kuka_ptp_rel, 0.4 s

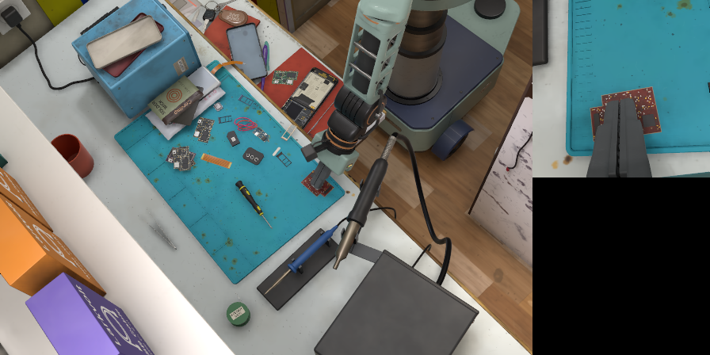R joints -34 71 -7 100 -152 27 3, 613 236 781, 62 2 -78, 3 -100 0, 0. Torso joints 265. Camera 918 658 2048, -18 -37 -91, -73 67 -12

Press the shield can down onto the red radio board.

PTP_REL {A1 -0.45, A2 -1.55, A3 -0.32, A4 1.58, A5 0.55, A6 -0.17, A7 -0.41}
GRIP(40.0)
